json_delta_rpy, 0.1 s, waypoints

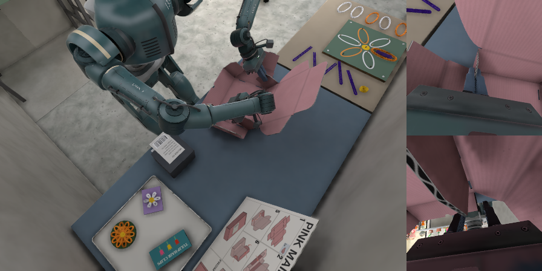R 398 -25 63, -70 -7 -71, 11 -99 -1, 40. L 467 217 68, 65 8 -76, 12 -99 0, 2. Base. Camera 614 -436 782, -27 35 -90, 83 56 -4

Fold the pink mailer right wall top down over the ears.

{"right": {"position": {"x": 18.1, "y": 0.6, "z": 21.1}, "rotation": {"roll": 0.3, "pitch": -10.1, "yaw": -0.1}}, "left": {"position": {"x": 1.6, "y": 0.2, "z": -1.8}, "rotation": {"roll": 0.2, "pitch": 0.3, "yaw": -0.2}, "grip": 0.00}, "base": {"forward": -0.4, "left": 0.0, "turn_left": 0.0}}
